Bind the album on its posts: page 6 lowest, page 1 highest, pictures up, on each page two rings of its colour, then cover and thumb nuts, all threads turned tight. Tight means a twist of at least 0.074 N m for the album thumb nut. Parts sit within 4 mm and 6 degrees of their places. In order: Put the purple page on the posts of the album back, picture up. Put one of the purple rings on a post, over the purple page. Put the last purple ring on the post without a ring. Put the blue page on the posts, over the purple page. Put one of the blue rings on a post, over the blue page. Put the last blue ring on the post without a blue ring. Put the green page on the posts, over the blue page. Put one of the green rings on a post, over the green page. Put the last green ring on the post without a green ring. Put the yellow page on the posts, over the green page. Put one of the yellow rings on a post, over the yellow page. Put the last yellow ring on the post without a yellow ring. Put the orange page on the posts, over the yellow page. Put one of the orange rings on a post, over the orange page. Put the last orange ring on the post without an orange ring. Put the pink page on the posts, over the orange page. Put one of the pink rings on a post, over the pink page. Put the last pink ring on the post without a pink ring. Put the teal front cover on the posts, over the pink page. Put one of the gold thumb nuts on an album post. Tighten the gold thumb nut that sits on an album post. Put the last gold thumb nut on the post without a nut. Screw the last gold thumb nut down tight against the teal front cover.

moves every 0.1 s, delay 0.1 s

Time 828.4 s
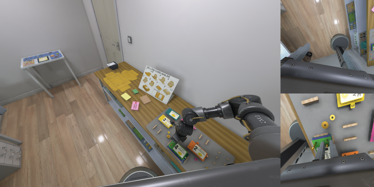C546 R562689311500600500577500564015e615587313 L370564292500600500599500511110e362485230 E493546

R500506500
R500505500
R500505500
R500505500
R500506500
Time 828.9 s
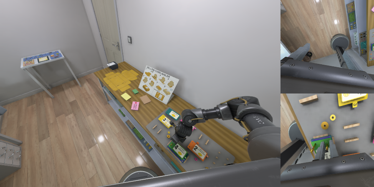C546 R562692311500600500577500564015e614588312 L370564292500600500599500511110e362485230 E493546

R500506500
R500506500
R500505499500500500508
R500503499
R500502500
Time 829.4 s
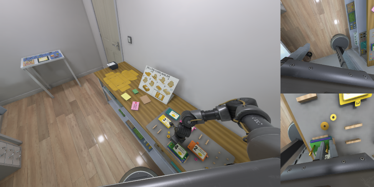C546 R562695311500600500577500564017e614590312 L370564292500600500599500511110e362485230 E493546

hold
hold
hold
R500488500
R500476500
R500464500
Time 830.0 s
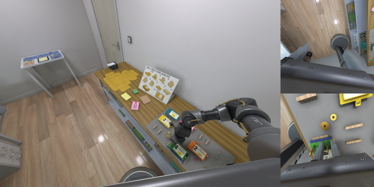C546 R562692311500600500577500564022e615588312 L370564292500600500599500511110e362485230 E493546

R502460497
R508464490500499500500
R515474480500497500500
R523486469500496500500e522489483
R529496461500495499500
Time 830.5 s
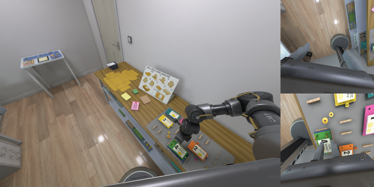C546 R566675305500600500575500566022e623578309 L371564292500600500599500511110e363485230 E493546

R532503458499494500500
R532507457499494500500
R531509458500494500500
R531509458500493500500
R531509458500493500500
